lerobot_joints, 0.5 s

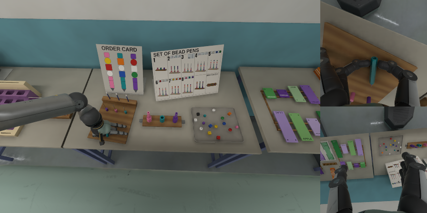R joints 2 141 -2 102 -77 50 16, 392 -501 536, 0 0 -100, 0 100 0, 126, tips 0 -75 145, 23 74 147, 0 74 147, -23 74 147. L joints 53 59 -90 106 -62 -27 56, 383 305 9, 0 0 -100, -27 96 0, 15, tips 0 18 129, 23 -102 129, 0 -15 131, -23 -100 131. Torso joints 852. Base. Head 2 59. Camera 122 2 763, 52 2 -86, 4 -100 0
{"right_j1.pos": 2.3, "right_j2.pos": 141.1, "right_j3.pos": -1.8, "right_j4.pos": 102.2, "right_j5.pos": -76.9, "right_j6.pos": 49.9, "right_j7.pos": 16.5, "right_grip.pos": 100, "right_thumb_x.pos": 0.0, "right_thumb_y.pos": -75.3, "right_thumb_z.pos": 145.1, "right_index_x.pos": 23.0, "right_index_y.pos": 73.6, "right_index_z.pos": 146.7, "right_middle_x.pos": 0.0, "right_middle_y.pos": 73.6, "right_middle_z.pos": 146.7, "right_ring_x.pos": -23.0, "right_ring_y.pos": 73.6, "right_ring_z.pos": 146.7, "left_j1.pos": 52.6, "left_j2.pos": 59.1, "left_j3.pos": -90.0, "left_j4.pos": 106.5, "left_j5.pos": -62.3, "left_j6.pos": -26.6, "left_j7.pos": 56.5, "left_grip.pos": 12, "left_thumb_x.pos": 0.0, "left_thumb_y.pos": 17.7, "left_thumb_z.pos": 128.7, "left_index_x.pos": 23.0, "left_index_y.pos": -102.5, "left_index_z.pos": 129.2, "left_middle_x.pos": 0.0, "left_middle_y.pos": -15.0, "left_middle_z.pos": 130.8, "left_ring_x.pos": -23.0, "left_ring_y.pos": -100.1, "left_ring_z.pos": 131.5, "t1.pos": 851.5, "forward.pos": 0.0, "left.pos": 0.0, "turn_left.pos": 0.0, "pan.pos": 2.0, "tilt.pos": 58.6}

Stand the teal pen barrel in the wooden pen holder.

{"right_j1.pos": 2.3, "right_j2.pos": 141.1, "right_j3.pos": -1.8, "right_j4.pos": 102.2, "right_j5.pos": -76.9, "right_j6.pos": 49.9, "right_j7.pos": 16.5, "right_grip.pos": 100, "right_thumb_x.pos": 0.0, "right_thumb_y.pos": -75.3, "right_thumb_z.pos": 145.1, "right_index_x.pos": 23.0, "right_index_y.pos": 73.6, "right_index_z.pos": 146.8, "right_middle_x.pos": 0.0, "right_middle_y.pos": 73.6, "right_middle_z.pos": 146.8, "right_ring_x.pos": -23.0, "right_ring_y.pos": 73.6, "right_ring_z.pos": 146.8, "left_j1.pos": 52.5, "left_j2.pos": 59.1, "left_j3.pos": -90.0, "left_j4.pos": 106.4, "left_j5.pos": -62.2, "left_j6.pos": -26.6, "left_j7.pos": 56.3, "left_grip.pos": 0, "left_thumb_x.pos": 0.0, "left_thumb_y.pos": 15.0, "left_thumb_z.pos": 127.2, "left_index_x.pos": 23.0, "left_index_y.pos": -98.5, "left_index_z.pos": 132.7, "left_middle_x.pos": 0.0, "left_middle_y.pos": -8.0, "left_middle_z.pos": 128.3, "left_ring_x.pos": -23.0, "left_ring_y.pos": -99.5, "left_ring_z.pos": 132.0, "t1.pos": 851.5, "forward.pos": -0.2, "left.pos": -0.1, "turn_left.pos": 0.0, "pan.pos": 2.0, "tilt.pos": 58.6}
